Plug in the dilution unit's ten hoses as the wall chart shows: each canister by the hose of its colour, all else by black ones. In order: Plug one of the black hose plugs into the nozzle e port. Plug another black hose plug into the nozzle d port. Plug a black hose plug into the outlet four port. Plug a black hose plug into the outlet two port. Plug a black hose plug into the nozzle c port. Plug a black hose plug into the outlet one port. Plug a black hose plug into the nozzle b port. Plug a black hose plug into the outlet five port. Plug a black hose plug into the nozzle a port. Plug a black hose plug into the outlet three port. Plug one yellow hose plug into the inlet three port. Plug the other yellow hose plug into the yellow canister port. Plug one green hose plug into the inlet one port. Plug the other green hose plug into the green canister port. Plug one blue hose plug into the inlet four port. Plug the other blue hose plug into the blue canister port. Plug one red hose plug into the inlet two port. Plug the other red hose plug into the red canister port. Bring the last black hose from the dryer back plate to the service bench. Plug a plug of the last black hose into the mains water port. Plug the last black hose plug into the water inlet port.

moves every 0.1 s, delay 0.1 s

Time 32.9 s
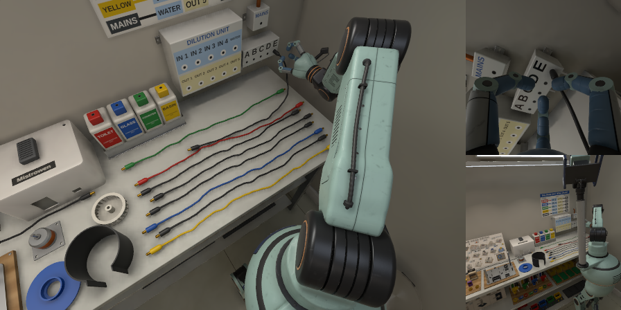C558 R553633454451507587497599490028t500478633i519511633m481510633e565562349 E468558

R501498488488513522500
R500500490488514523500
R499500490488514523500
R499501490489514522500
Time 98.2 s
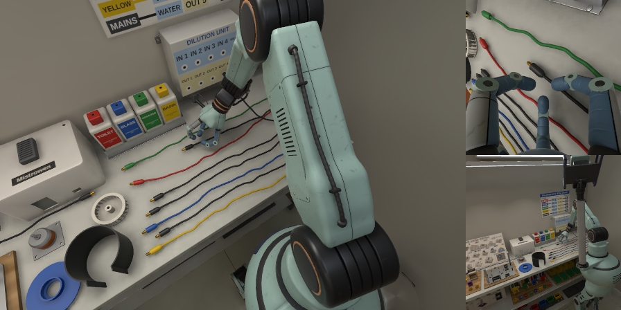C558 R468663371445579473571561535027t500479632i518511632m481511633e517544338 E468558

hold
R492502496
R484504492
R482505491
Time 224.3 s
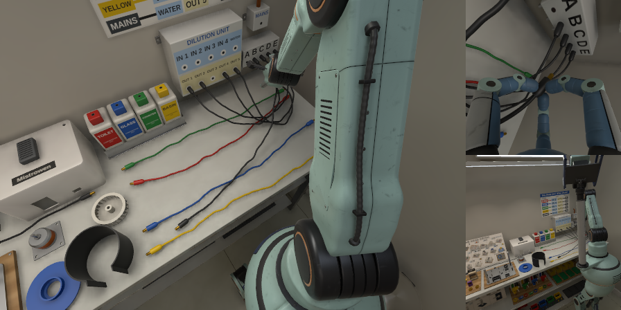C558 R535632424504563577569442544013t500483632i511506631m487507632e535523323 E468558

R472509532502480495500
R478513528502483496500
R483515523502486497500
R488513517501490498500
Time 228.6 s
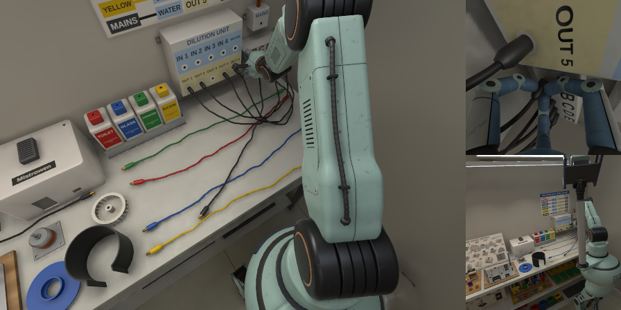C558 R516640449475553581543431558015t500482632i511506630m486508632e534542341 E468558

R499500502t500499500i508504503
Ri508504504m495502502
R499500501503498499500t500501500i509505504
R501501499509495496500i510505505
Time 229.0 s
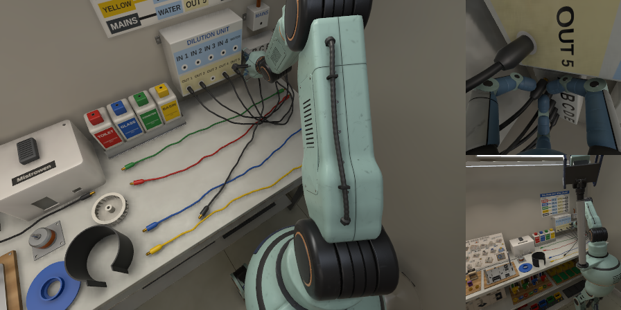C558 R516640448474552581543431558019t500480632i512507630m484509632e534542341 E468558

R502503498513493494500i510505504
R503503497514493493500i507503503
R505502495515493493500i502501501
R505502495515492493500i497498499m500500501
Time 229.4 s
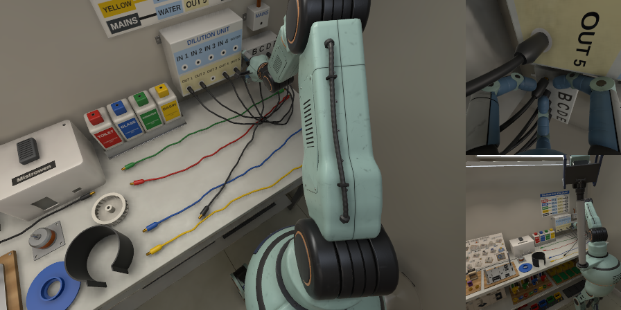C558 R516640447470540587533419549028t500480632i522512634m481511633e535544343 E468558

R504502495515492493500i495497498m502499500
R503502496515492494500
R504502496515492494500m502499499
R504502496515492494500
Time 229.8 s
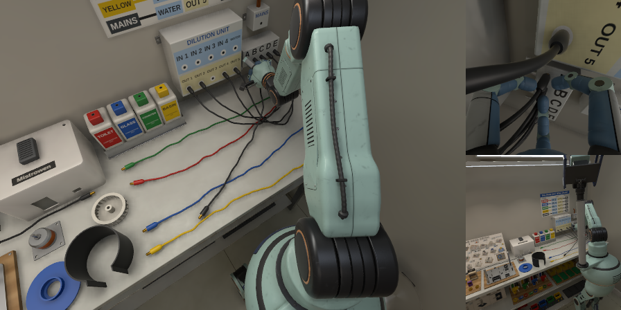C558 R518641445463524590519407532025t500481632i518510633m482510633e539550346 E468558

R504502496515492493500
R504502496515492493500
R503502496512494495500i499500500
hold
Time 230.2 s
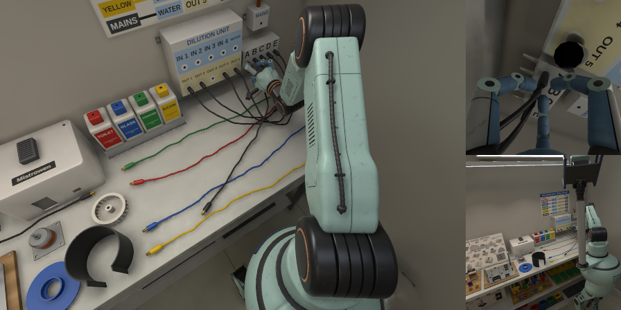C558 R519641443454508589506401512024t500481632i518510633m483510633e543558350 E468558

hold
Rt500499501
hold
hold
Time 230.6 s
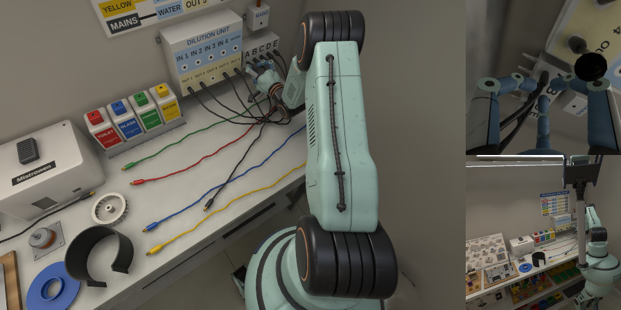C558 R520641443452504588504400507024t500480633i517510633m483510633e544560351 E468558

hold
Rt500504500i497498500m503498500
Rt500505500i495497500m505497500
Rt500505500
Rt500505500i495497500m505497500
Rt500505500i495497500m505497500
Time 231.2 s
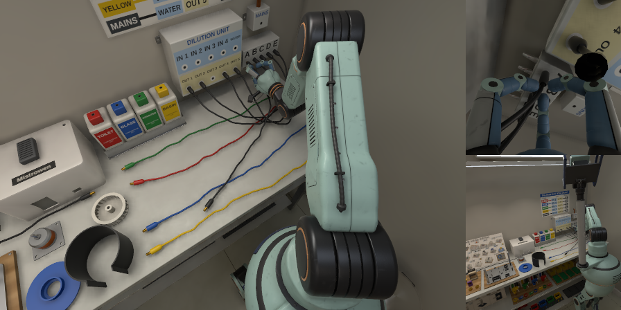C558 R520641443452504588504400507015t500485633i513508633m486508633e544560351 E468558

Ri495497500m505497500
Rt500505499i495497499m505497499
Rt500505499i495497499m505497499
Rt500505499i495497499m505497499
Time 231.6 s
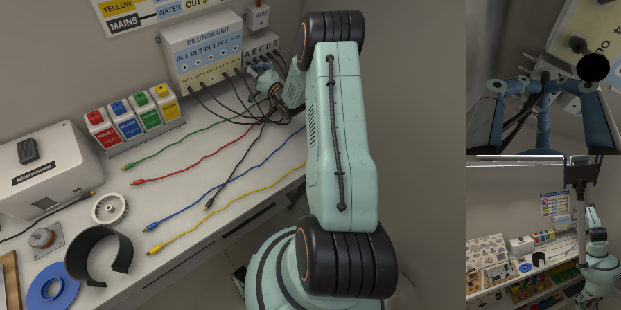C558 R520641443452504588504400507004t500489633i508505633m491505633e544560351 E468558

Rt500500499i497498499m505497499
Rt500504497i495497496m505497496
Rt500507495i491494492m509495493
Rt500511493i487493489m512493489
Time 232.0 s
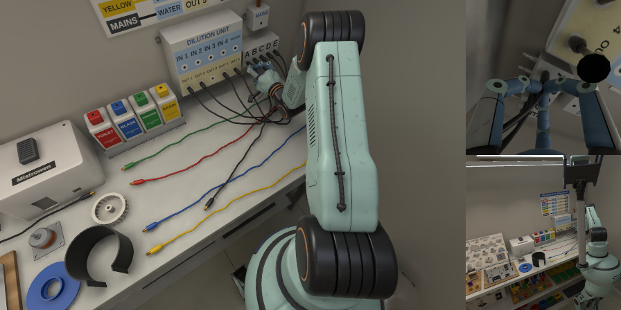C558 R520641443452504588504400507003t500489634i508504634m492504634e544560351 E468558

R498500502m512493490
R497500505
R497500506
R495500508
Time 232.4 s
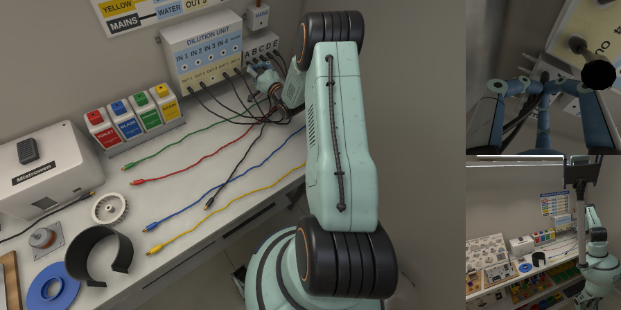C558 R519641444452504588504400507002t500490632i507504633m493504633e544560351 E468558

R494500510
R493500511
R491500512
R490500514
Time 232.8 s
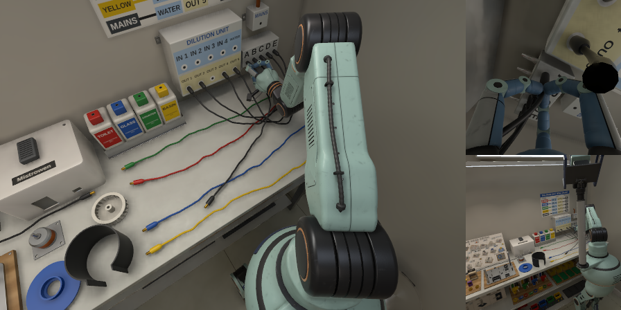C558 R518641445452504588504400507002t500491631i507505631m493504631e543561352 E468558

R491500515
R491499515i488493493
R491500515t500509497m511493494
hold
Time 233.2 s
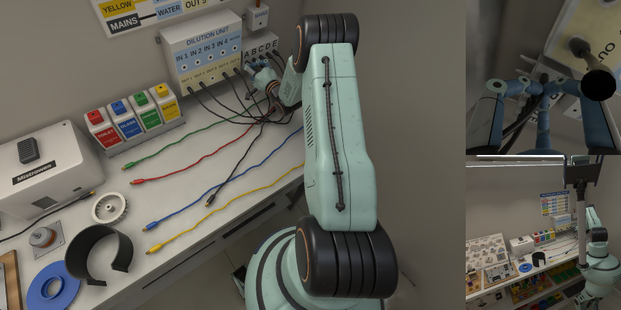C558 R517641447452504588504400507001t500490630i507504630m493504630e542561353 E468558

hold
R497500507t500508498i489494495m510494495
R501500500t500501500i496498498m503498498
R502500498t500493502i506504501m494504501
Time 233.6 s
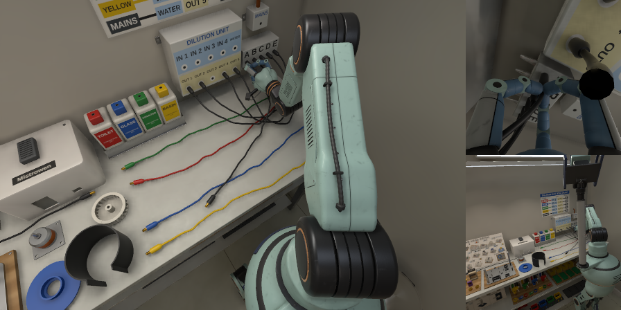C558 R518641446452504588504400507002t500490631i507504631m493504631e543561352 E468558

R502500498t500489502i511506501m489506502
R502500497t500488502i512507502m488507502
R503500495m492505501
R502499494i504502500m497502500
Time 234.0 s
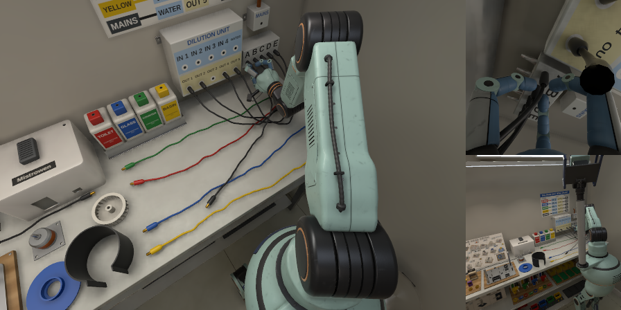C558 R519641444452504588504400507027t500478633i518510633m482510633e544560351 E468558

R500497492i501500500
R498492483
R497486472499500499500
R502479461495503496500t500501500
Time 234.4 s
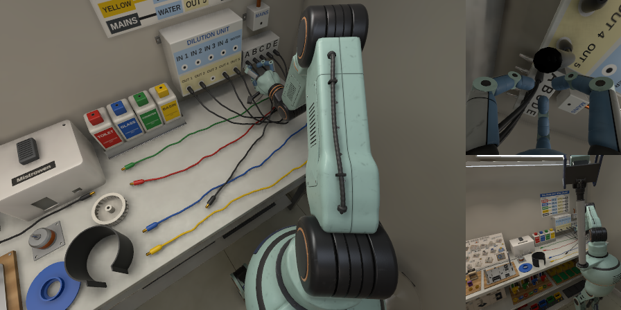C558 R519639438453505588504400507029t500477633i519511633m481511633e544557350 E468558

R508474452490508492500
R517472450487511488500
R524473449486513486500t500501500
R528474449486514487500
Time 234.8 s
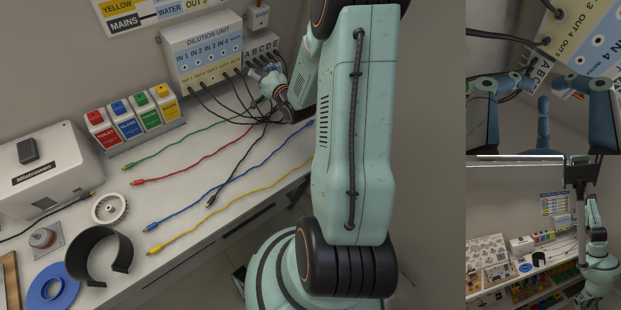C558 R525628417466524591492403523028t500478633i519511633m481511633e541534335 E468558

R529474450487513488500
R527473453488512490500
R518477458488510491500
R490494465486503493500
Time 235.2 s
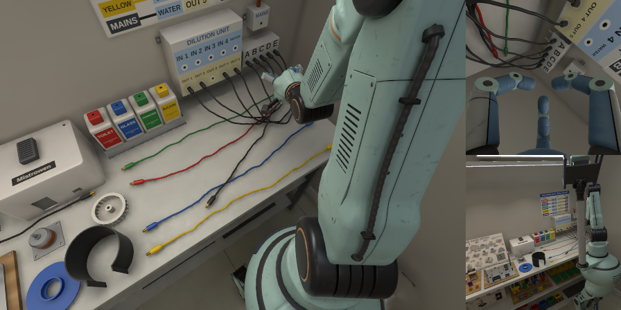C558 R537617396489544589482411542027t500479633i519511633m481511633e539512307 E468558

R462511470483497495500
R451519469481493496500
R451519464480492496500
R457518460480491497500
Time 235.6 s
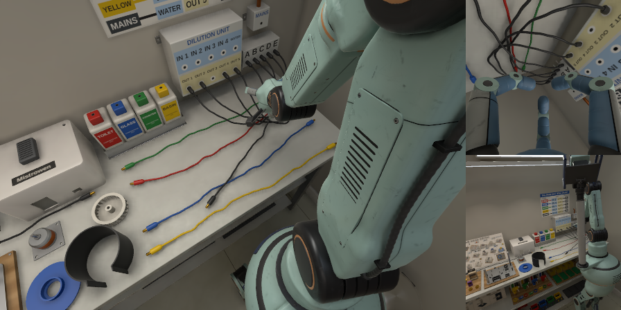C558 R519623379489568572471428564027t500479633i519511633m481511633e534506290 E468558

R459518455479491499500
R464517453479491499500
R466516451478491500500
R469515448477491501500
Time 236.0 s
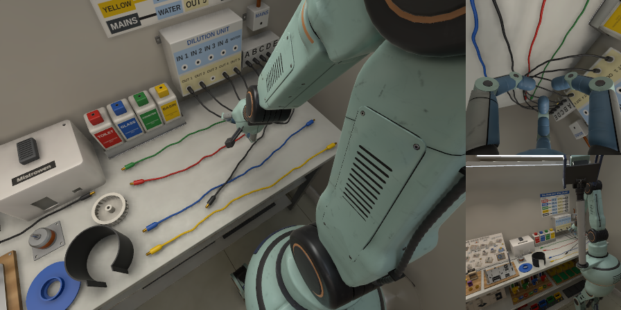C558 R505631360483585550462448576027t500479633i519511633m481511633e533505285 E468558

R471516445475492501500
R475517445473493502500
R481521448472494501500
R483528459471496501500
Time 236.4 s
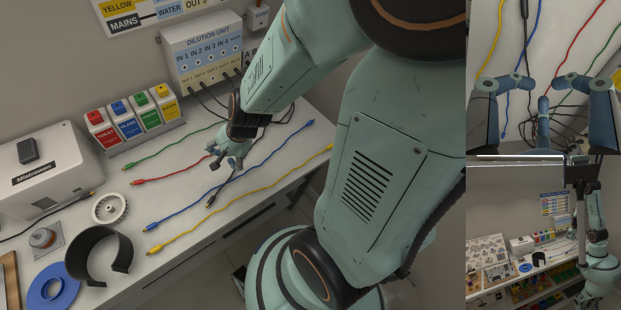C558 R493641333479597509453482586027t500479633i519511633m481511633e529506288 E468558

R485536471470499501500
R489537485473502501500
R494535494479504501500
R497530497486503501500
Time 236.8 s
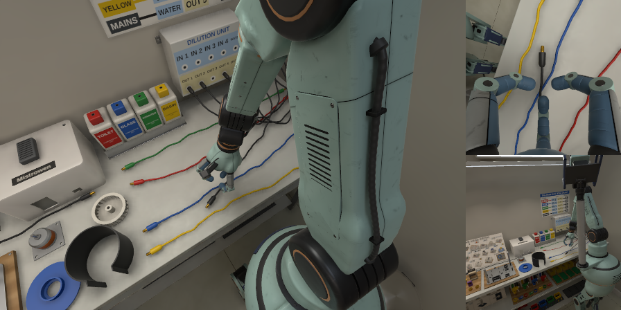C558 R488654323478594474454513588027t500479633i519511633m481511633e520514304 E468558

R499522498494502501500
R500512499498501501500
R500504499
hold
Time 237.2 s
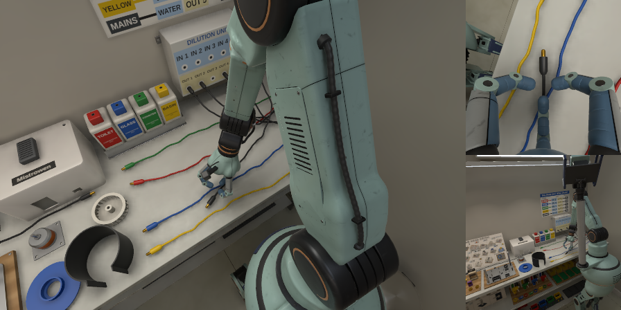C558 R488662322477591466455521587027t500479633i519511633m481511633e515523317 E468558

hold
R493501496
R485503490
R480504486501499500500
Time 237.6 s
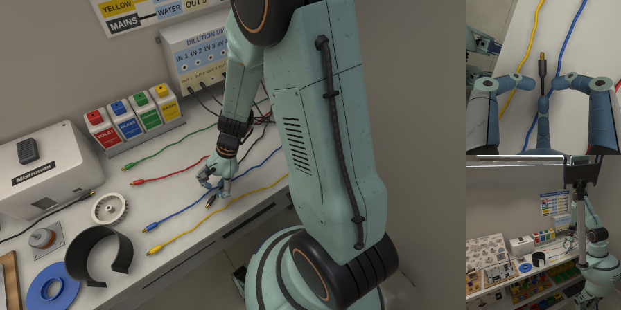C558 R485663321477591466456521587027t500479633i519511633m481511633e514523317 E468558

R479505486
R484509490
R491512495
R496513498500500500500
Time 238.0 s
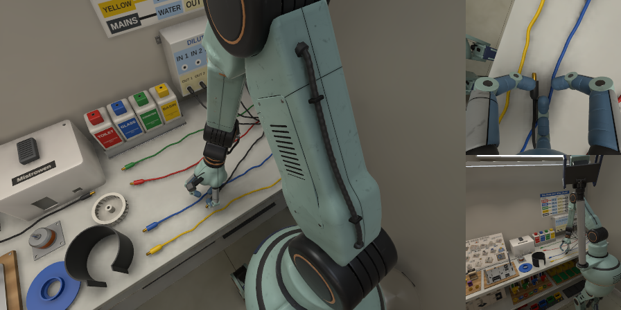C558 R478666316477592467455520587027t500479633i519511633m481511633e508525316 E468558

R499511500
R498506501
R495503502
R490503505
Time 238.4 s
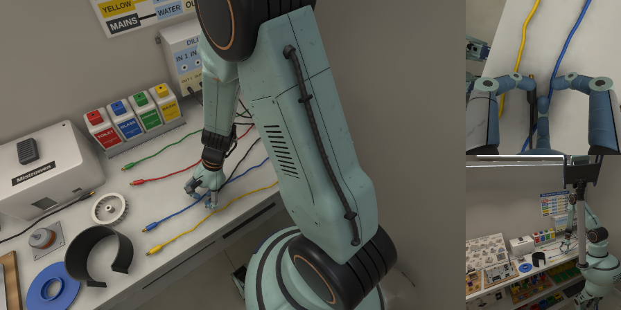C558 R477669316478592468455520587026t500479633i519511633m482509631e505528318 E468558

R486503508m499503502
R485503509m499505503
R485502510m499507503
R485502510499499501500m499508504
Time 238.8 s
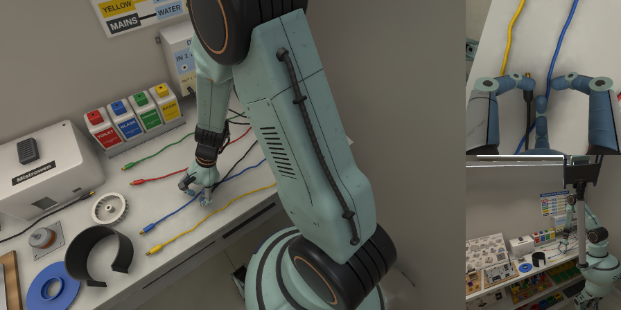C558 R472669319478592468455520587025t500479633i519511633m482506631e503529318 E468558

R486502510m499508504
R491500506m498509504
R497497502499500501500m498509503
R503491501498502500500
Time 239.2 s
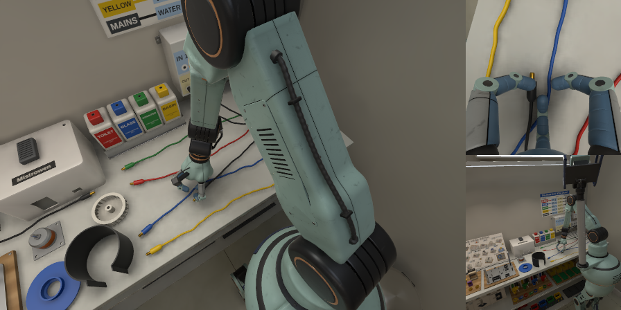C558 R467668322478592468455520587027t500479633i519511633m483512633e502530318 E468558

R508487501496506499500m497505502
R512490500492512496500m499499500
R515495501489518493500m500496498
R516499502488522492500m501495498
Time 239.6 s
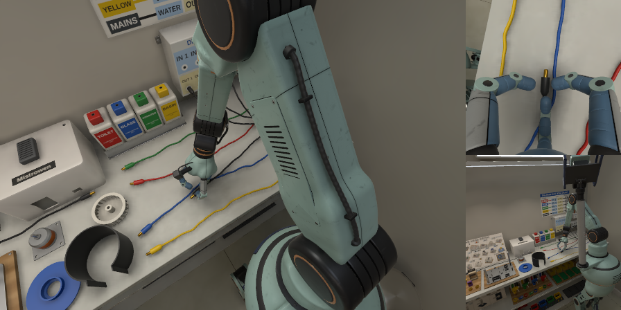C558 R472664322477590462472532591029t500478633i519511633m480514634e506528318 E468558

R517500502488523492500
R517500502488522492500
R517501502488522492500
R517501502488522492500
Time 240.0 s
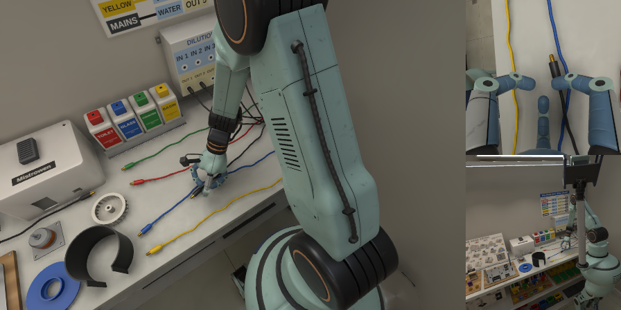C558 R479664323473585455505547588028t500478633i519511633m481511633e510529322 E468558

R517500501488521492500
R517500501488521492500
R515501501489520493500
R509501501493512496500
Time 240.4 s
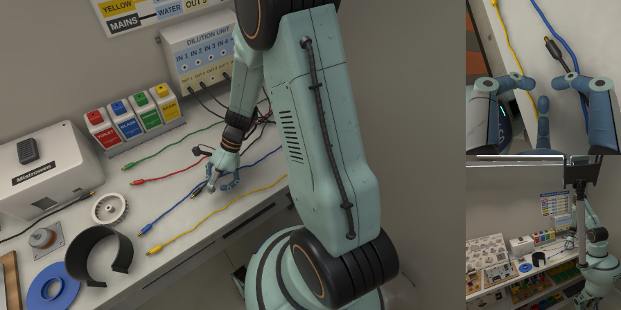C558 R486664323467580450538560571027t500478633i519511633m481511633e516531327 E468558

R503500500
R500500500500501499500
R500500500
hold
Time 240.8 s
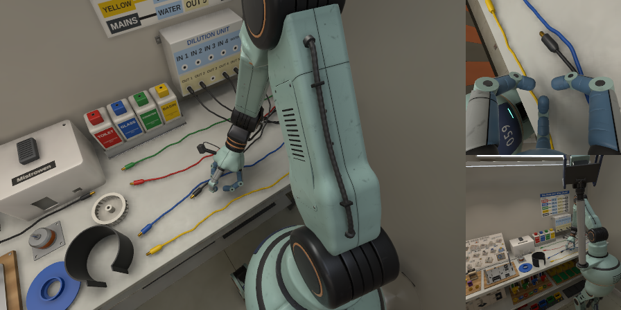C558 R488664323466579449545561565027t500478633i519511633m481511633e518532329 E468558

R498500501500501500500
R488499506500508501500
R479499512500514501500
R478500512500512500500
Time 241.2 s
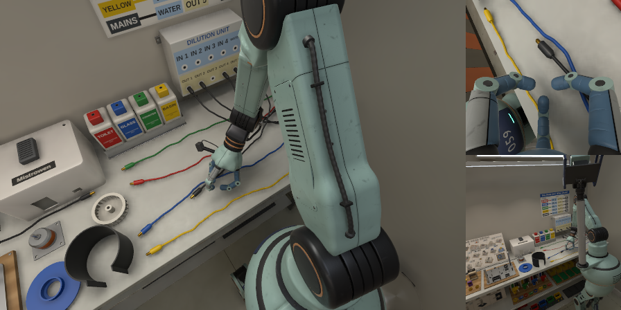C558 R484664325461579452550562561027t500478633i519511633m481511633e517532329 E468558

R481500510500507500500
R489499506
R497500502
hold
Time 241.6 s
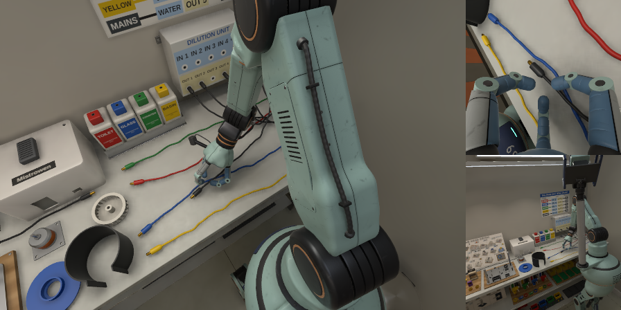C558 R477664329457579456555562556027t500478633i519511633m481511633e515533328 E468558

R500500500
R499500500501499501500
R497500498505491503500
R495499496510483504500
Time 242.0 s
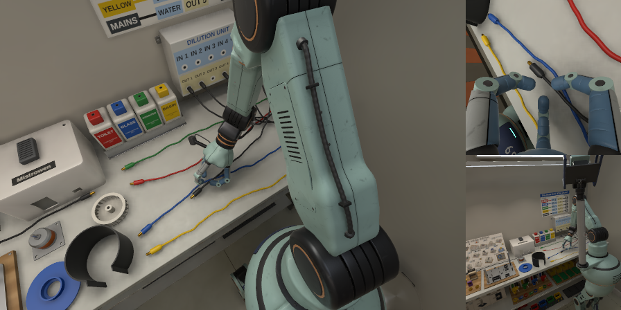C558 R477664328458579456550561561027t500478633i519511633m481511633e514533328 E468558

R493499496512479505500
R493499496513479506500
R493499496513480505500
R493499496512479505500
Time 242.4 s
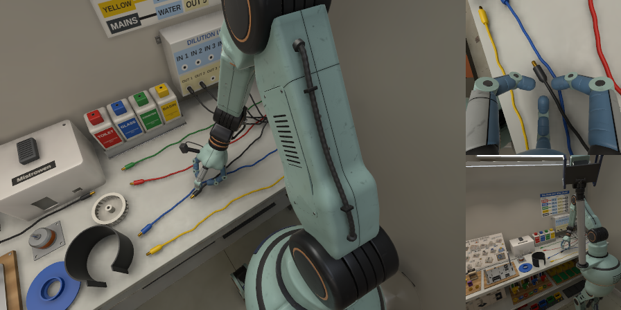C558 R474663327464584459527551582027t500478633i519511633m481511633e512531325 E468558

R493499496512479505500
R493500496513479506500
R493500496513479506500
R494500496512480505500
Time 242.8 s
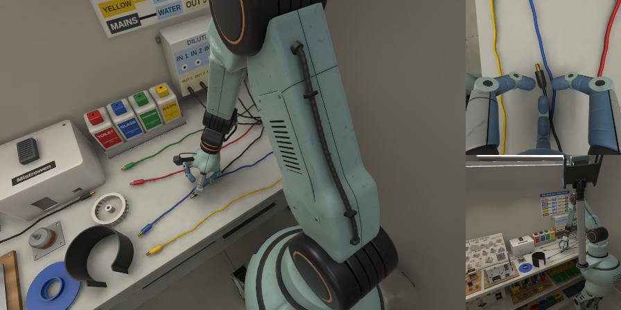C558 R471663325469588465494535594027t500478633i519511633m481511633e509528320 E468558

R494504496510484504500
R494509497507488503500
R496512498504493502500
R499512499
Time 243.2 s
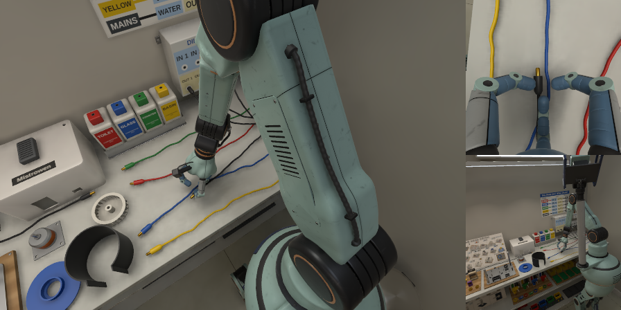C558 R469666324472591470471521593027t500478633i519511633m481511633e506527318 E468558

R502507498
R504502496
R508502491
R512501487m497499501
